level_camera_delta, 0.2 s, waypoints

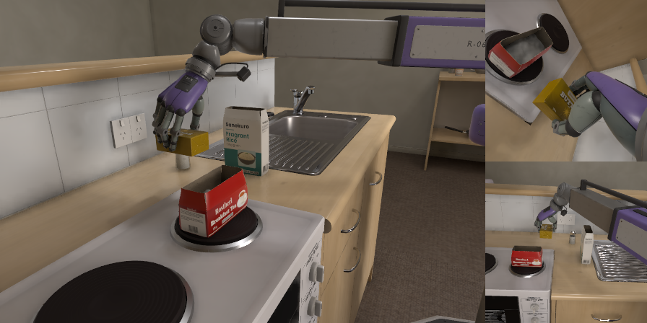R -136 192 704, -21 95 23, -48 10 -87, 57, tips 16 12 122, 21 85 123, 4 83 123, -13 82 119, -28 80 107. Camera 332, -1 33 94, 100 3 0

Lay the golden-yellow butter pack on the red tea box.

R550480420499501500486t498511498i501494500m500493499r500498500l500500500
